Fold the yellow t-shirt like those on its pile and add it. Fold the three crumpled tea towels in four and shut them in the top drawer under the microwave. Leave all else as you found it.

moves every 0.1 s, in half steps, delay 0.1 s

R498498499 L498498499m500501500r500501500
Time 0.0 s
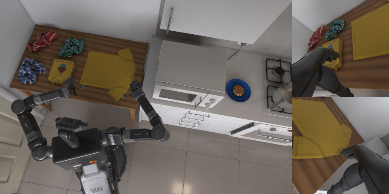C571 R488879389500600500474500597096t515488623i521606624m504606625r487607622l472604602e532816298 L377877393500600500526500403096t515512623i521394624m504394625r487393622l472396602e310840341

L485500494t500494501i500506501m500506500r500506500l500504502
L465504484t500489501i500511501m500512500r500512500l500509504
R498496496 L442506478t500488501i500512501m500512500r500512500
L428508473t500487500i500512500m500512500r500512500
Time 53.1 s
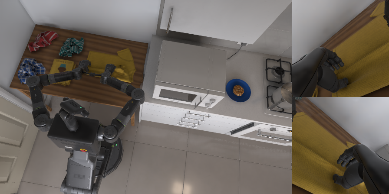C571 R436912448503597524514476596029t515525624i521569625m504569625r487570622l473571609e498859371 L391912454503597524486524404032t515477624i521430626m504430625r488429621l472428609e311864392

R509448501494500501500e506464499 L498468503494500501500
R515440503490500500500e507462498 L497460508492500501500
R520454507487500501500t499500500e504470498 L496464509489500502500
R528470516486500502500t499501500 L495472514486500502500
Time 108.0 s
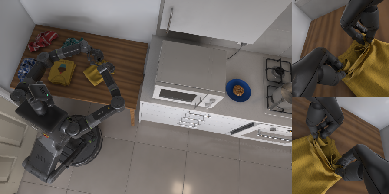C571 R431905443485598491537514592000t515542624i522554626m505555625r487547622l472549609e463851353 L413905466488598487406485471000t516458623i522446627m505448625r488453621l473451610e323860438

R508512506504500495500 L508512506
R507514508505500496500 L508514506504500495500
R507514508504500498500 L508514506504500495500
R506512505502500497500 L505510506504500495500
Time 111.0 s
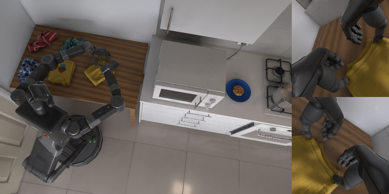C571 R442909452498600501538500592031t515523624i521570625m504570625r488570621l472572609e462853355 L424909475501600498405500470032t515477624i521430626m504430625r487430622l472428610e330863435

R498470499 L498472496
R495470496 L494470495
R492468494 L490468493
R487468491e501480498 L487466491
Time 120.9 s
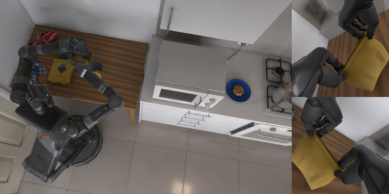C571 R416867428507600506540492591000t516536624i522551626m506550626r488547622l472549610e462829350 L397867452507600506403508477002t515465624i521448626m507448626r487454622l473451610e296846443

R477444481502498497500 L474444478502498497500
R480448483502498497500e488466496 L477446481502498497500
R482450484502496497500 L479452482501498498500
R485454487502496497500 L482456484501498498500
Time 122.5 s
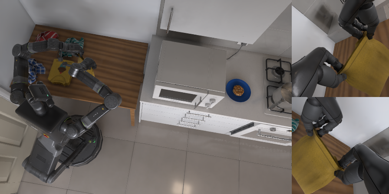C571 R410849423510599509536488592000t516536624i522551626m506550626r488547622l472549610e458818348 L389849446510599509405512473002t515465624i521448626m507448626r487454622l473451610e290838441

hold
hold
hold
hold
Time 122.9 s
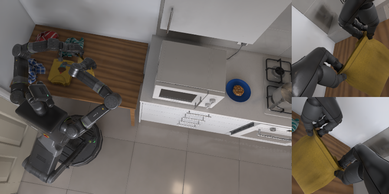C571 R410849423510599509536488592000t516536624i522551626m506550626r488547622l472549610e458818348 L389849446510599509405512473002t515465624i521448626m507448626r487454622l473451610e290838441

hold
hold
hold
hold
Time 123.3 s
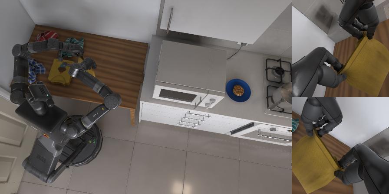C571 R410849423510599509536488592000t516536624i522551626m506550626r488547622l472549610e458818348 L389849446510599509405512473002t515465624i521448626m507448626r487454622l473451610e290838441

hold
hold
hold
hold
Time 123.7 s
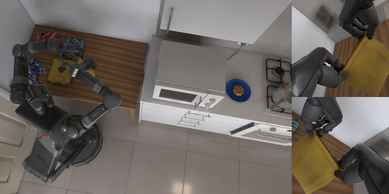C571 R410849423510599509536488592000t516536624i522551626m506550626r488547622l472549610e458818348 L389849446510599509405512473002t515465624i521448626m507448626r487454622l473451610e290838441

hold
hold
hold
hold
hold
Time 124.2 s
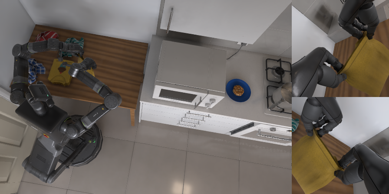C571 R410849423510599509536488592000t516536624i522551626m506550626r488547622l472549610e458818348 L389849446510599509405512473002t515465624i521448626m507448626r487454622l473451610e290838441

hold
hold
B498496506
B494488517
B489479532
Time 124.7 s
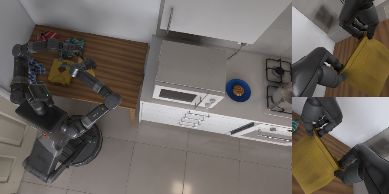C571 R409849423511599509536488592000t516536624i522551626m506550626r488547622l472549610e458818348 L388849446510599509405512473002t515465624i521448626m507448626r487454622l473451610e290838441

B485470545
B482462556
B480455565
B478451572
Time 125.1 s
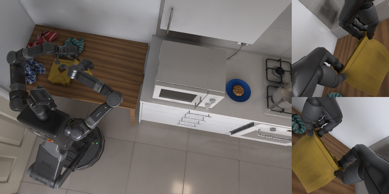C571 R404849420509599510525488596000t516536624i522551626m506550626r488547622l472549610e462818352 L381849440509599510409512461002t515465624i521448626m507448626r487454622l473451610e284837424

B477448576
B476447578
B476447578
B477449576
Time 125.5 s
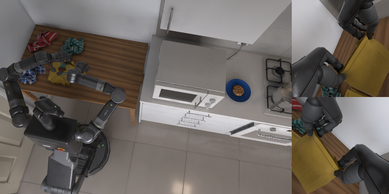C571 R396849414507599512504488599000t516536624i522551626m506550626r488547622l472549610e467818360 L369849428507599512419512443002t514465624i521448626m507448626r487454622l473451610e278838392

B479452570
B481458561
B484466550
B488474539
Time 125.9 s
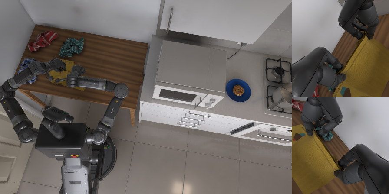C571 R391849406504599513484488598000t516536624i522551626m506550626r488547622l472549610e470818368 L361849415504599513432512428002t514465624i521448626m507448626r487454622l473451610e278838361

B492484526
B496493512
hold
hold
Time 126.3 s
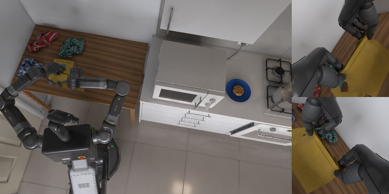C571 R388849403503599513476488596000t516536624i522551626m506550626r488547622l472549610e471818371 L358849409503599513438512422002t514465624i521448626m507447626r487454622l473451610e280838348

hold
hold
hold
R502498497
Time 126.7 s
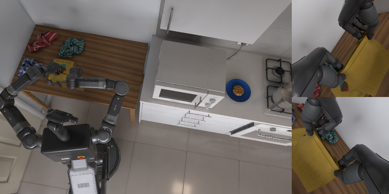C571 R388849403503599513476488596000t516536624i522551626m506550626r488547622l472549610e471818371 L358849410503599513438512422002t514465624i521448626m507447626r487454622l473451610e280838349

hold
hold
hold
hold
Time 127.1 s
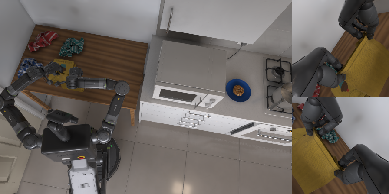C571 R388849403503599514476488596000t516536624i522551626m506550626r488547622l472549610e471818371 L358849409503599513438512422002t514465624i521448626m507447626r487454622l473451610e280838348

hold
hold
hold
hold
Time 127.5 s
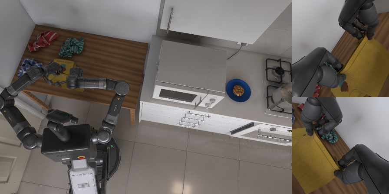C571 R388849403503599513476488596000t516536624i522551626m506550626r488547622l472549610e471818371 L358849409503599513438512422002t514465624i521448626m507447626r487454622l473451610e280838348

hold
hold
hold
R492496507 L491496506
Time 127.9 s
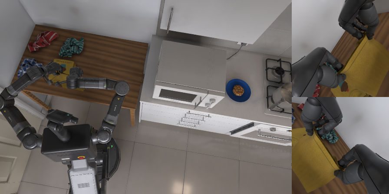C571 R388849403503599513476488596000t516536624i522551626m506550626r488547622l472549610e471818371 L358849409503599513438512422002t514465624i521448626m507447626r487454622l473451610e280838348

R480494517503500500500 L481494516503500500500
R472494524 L472494524504498498500
R470496528506498499500 L469496529
R469494532 L468496531504498501500
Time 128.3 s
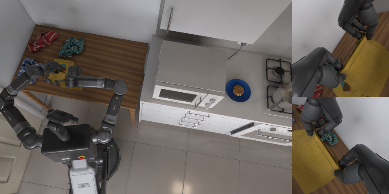C571 R384849407503599514476487596000t516536624i522551626m506550626r488547622l472549610e467818372 L355849413503599515439514422002t514465624i521448626m507447626r487454622l473451610e279839348

R468494536504498501500 L468494534504498501500
R466494540506498499500 L466494537506498499500m498513493
R464496543506498499500 L465496541506498499500
R464498546506498499500 L465496544506498499500
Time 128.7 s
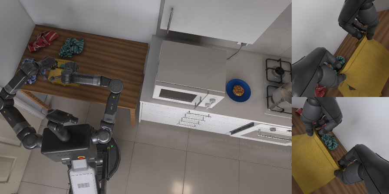C571 R378848415504598518474484595000t516536624i522551626m506550626r488547622l472549610e460818374 L348848420504598517440516422002t513465624i521448626m505447626r487453622l473451610e279840347

R466498547507498500500e464500506 L466496547506498499500
R467496548507498500500 L466496547506498499500
R468494551507498500500 L466496550507498500500
R469496552506498499500 L469496549507498500500
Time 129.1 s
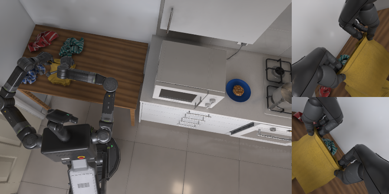C571 R370848425504598521473480594000t516536624i522551626m506550626r488547622l472549610e452819376 L340848430504598521441519422002t513465624i521448626m501448626r487454622l473451610e279841348

R471498553507498500500 L469498552507498500500
R473498554507498500500 L472498552508498499500e515498513
R475500554510498500500 L475500551508498499500
R477502552510498500500 L476502550508498499500
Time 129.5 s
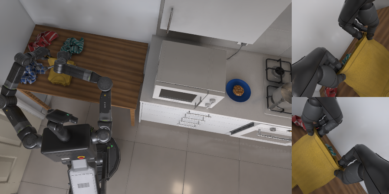C571 R363848436505597525471477593000t516537624i522551626m506550626r488547622l472549610e443821377 L333848442504597526442523422002t513465624i521448626m501448626r487454622l473451610e282842351

R479506552510498500500 L479506549510498500500
R482510551510500500500e463512500 L481510550510498500500
R483512550510500500500 L483512550510498500500
R486512547510498500500 L486514547508498499500
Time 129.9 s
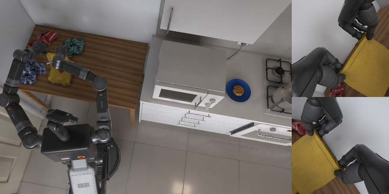C571 R358850448505595531470472591000t516537624i522551626m506550626r488547622l472549610e435824378 L328850453505595531443528423002t513465624i521448626m501448626r487454622l473451610e286843354

R489516546508498499500 L488516543508500499500
R491514543508500499500 L489512542508500499500
R492514539508500499500 L492512539508498499500
R494512532507498500500 L494510532507498500500
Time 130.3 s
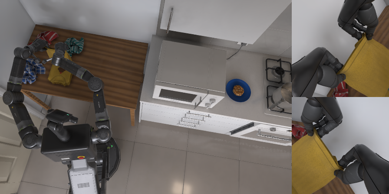C571 R355853458506593537470467589000t516537624i522551626m506550626r488547622l472549610e428828378 L325853463506593537444533424002t513465624i521448626m501448626r487454622l473451610e292844358

R496508526506498499500 L494508525506500499500
R499504514504500501500 L499502514
hold
R504496498 L502496497502498501500
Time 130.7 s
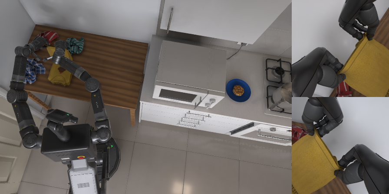C571 R353855464506591540469464588000t516537624i522552626m506550626r488547622l472549610e423831378 L323855469507592540444537425002t513465624i521448626m501448626r487454622l473451610e296845360

hold
hold
hold
hold
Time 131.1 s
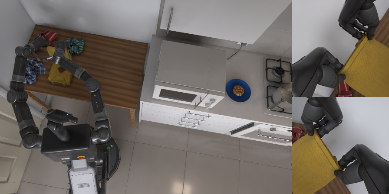C571 R353855464506591541469463588000t516537624i522552626m506550626r488547622l472549610e423831378 L323855469506591540445537425002t513465624i521448626m501448626r487454622l473451610e296845360

L505496496
R504496498 L507496498
hold
hold
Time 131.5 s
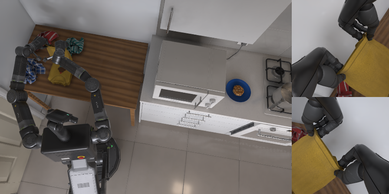C571 R354855465506591541469463588000t516537624i522552626m506550626r488547622l472549610e423831378 L324855469506591540445537425002t513465624i521448626m501448626r487454622l473451610e296845360

hold
hold
hold
hold
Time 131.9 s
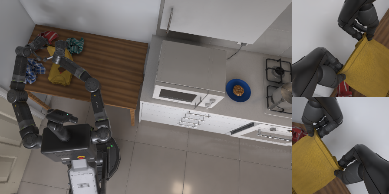C571 R354855465506591541469463588000t516537624i522552626m506550626r488547622l472549610e423831378 L324855469506591540445537425002t513465624i521448626m501448626r487454622l473451610e296845360

hold
hold
hold
hold
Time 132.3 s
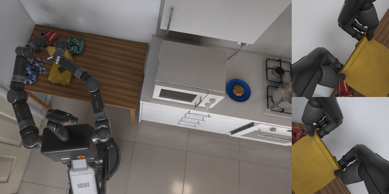C571 R354855465506591541469463588000t516537624i522552626m506550626r488547622l472549610e423831378 L324855469506591540445537425002t513465624i521448626m501448626r487454622l473451610e296845360

hold
hold
hold
hold
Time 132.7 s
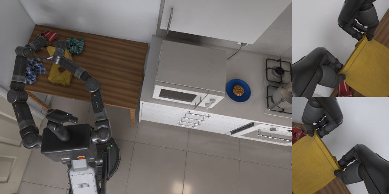C571 R354855465506591541469463588000t516537624i522552626m506550626r488547622l472549610e423831378 L324855469506591540445537425002t513465624i521448626m501448626r487454622l473451610e296845360

hold
hold
R504510495497500500500 L504508495
R504522495 L502520494497500500500
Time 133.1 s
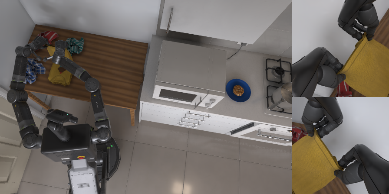C571 R354855465506591541469463588000t516537624i522552626m506550626r488547622l472549610e423831378 L324855469506591540445537425002t513465624i521448626m501448626r487454622l473451610e296845360

R503530492497500500500 L500530493
R503528490497500500500 L500530490496500502500
R501528486497500500500 L501528486
R500524480497500500500 L500522480497500500500
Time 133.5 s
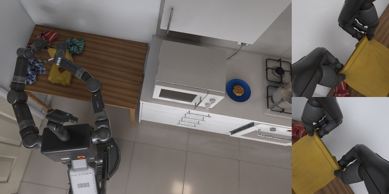C571 R354861464506592539469465588000t516537624i522552626m506550626r488547622l472549610e425833379 L324861468506592538444535425002t513465624i521448626m501448626r487454622l473451610e294848360

R500522473497500500500e509502504 L500522473
R499520467 L498518466e465514480
R496516458 L496516458e457514471
R494514451 L494512451
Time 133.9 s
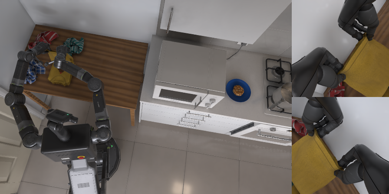C571 R353866459506593537469466589000t516537624i522552626m506550626r488547622l472549610e428834379 L323866463505593537444534424002t513465624i521448626m501448626r487454622l473451610e288852356

R497516450 L495518449
R497518450 L495520449
R495522452 L495522452
R497524453 L496524455
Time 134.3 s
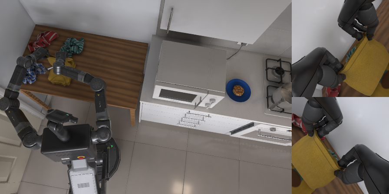C571 R351870449505593537469466589000t516537624i522552626m506550626r488547622l472549610e431834380 L322870454506593538444534424002t513465624i521448626m501448626r487454622l473451610e279856348

R497528453 L496526455
R496528455e502504501 L496526455
R495530456 L495526456
R497528460 L497528460
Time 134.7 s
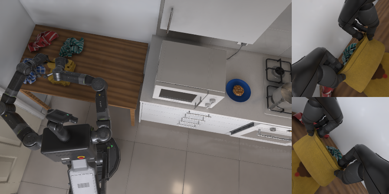C571 R350876440505593537469466589000t516537624i522552626m506550626r488547622l472549610e433835381 L320876445505593538444534424002t513465624i521448626m501448626r487454622l473451610e272860341

R497532463 L496530465
R498530469497500500500 L498532469497500500500e483506475
R498532472 L498532472
R499532474497500500500 L497532473497500500500
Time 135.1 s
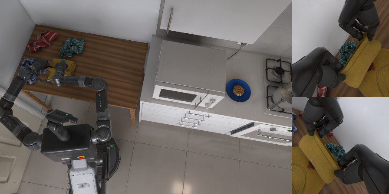C571 R349883433505593537469467589000t516537624i522552626m506550626r488547622l472549610e433837381 L319883437505593537444534424002t513465624i521448626m501448626r487454622l473451610e267862334

R498534476 L499534474
R498530479497500500500 L501532478497502500500
R500532480e494512501 L500530483
R500528483 L499528484497500500500
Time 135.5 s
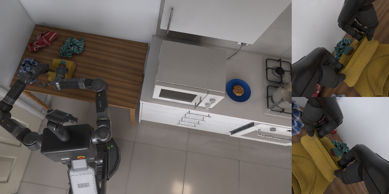C571 R348890428505593535469468590000t516537624i522551626m506550626r488547622l472549610e432841382 L318890432505593535444532424002t513465624i521448626m501448626r487454622l473451610e265864330

R501524486 L501526486
R501522488497500500500 L501522488497500500500
R500512493 L500512493
hold
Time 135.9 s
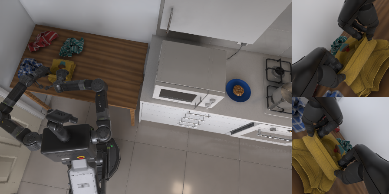C571 R348896425505594534469469590000t516537624i522551626m506550626r488547622l472549610e432843382 L318896430505594534444531423002t513465624i521448626m501448626r487454622l473451610e264866328

R501498498
hold
hold
hold
hold
hold
hold
hold
hold
hold
hold
hold
L501498498
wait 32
R502502494497500500500 L501502496497500500500
R501506491494500501500 L501506491493500502500
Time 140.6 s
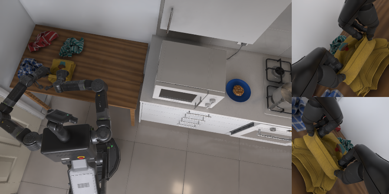C571 R348896425505594534470469590000t516537624i522551626m506550626r488547622l472549610e432844382 L318897430505594533444531423002t513465624i521448626m501448626r487454622l473451610e264866328

R501512488492500501500 L499510487490500503500
R502514487489500502500 L501512486489500502500
R501512486489500502500 L499512487489500502500
R501510488492498501500 L501510488492500501500
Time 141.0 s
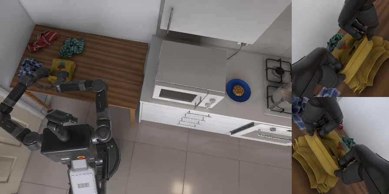C571 R347899423504596528470474592000t516537624i522551626m506550626r488547622l472549610e432845382 L317899427504596528444525421002t513465624i521448626m501448626r487454622l473451610e264866328

R500506493494498501500
L501502496
hold
hold
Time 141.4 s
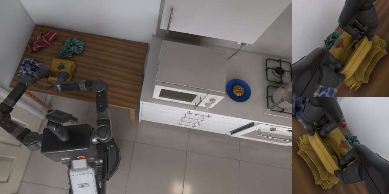C571 R347901421504597524469478593000t516537624i522551626m506550626r488547622l472549610e432846382 L317901426504597524443522421002t513465624i521448626m501448626r487454622l473451610e264866328

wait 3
R502498497497500500500t504536482 L501500496496500502500t507462481
R502500494494500501500t502529487i497482492m499492495r499504501l499503500 L501500496494500501500t506469486i498519491m503508495r500495501l499497500
R502500494494500501500t500509496i499501499m498507499r499514502l498512501 L502500494494500501500t503489496i499502498m503495499r500490501l499491501
R501500491494500501500t499492500i499514500m498514500r499517500l499519500 L500500493493500502500t502507500i500487500m502486500r499480501l499477501
